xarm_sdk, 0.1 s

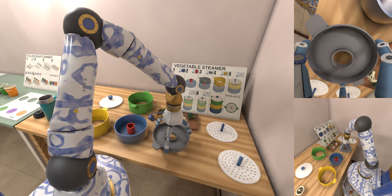R 384 -198 65, 0 1 -100, 100 -2 0, 142, tips 0 -89 142, 77 43 142, -76 43 143. Base. Camera -88 -261 540, 81 29 -51, 32 -95 -3
arm.set_servo_cartesian([384.4, -197.5, 65.5, -179.9, -0.7, 89.1])
arm.set_gripper_position(850)
arm.move_thumb(0.0, -89.0, 141.7)
arm.move_index(77.1, 43.0, 142.1)
arm.move_middle(-76.0, 42.8, 142.8)
base.move(0.0, 0.0, 0.0)

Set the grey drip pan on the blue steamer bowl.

arm.set_servo_cartesian([387.5, -173.1, 90.3, -179.7, -0.3, 79.6])
arm.move_thumb(0.0, -75.0, 146.9)
arm.move_index(51.7, 30.5, 150.4)
arm.move_middle(-52.7, 31.3, 150.6)
base.move(0.1, 0.2, 0.0)
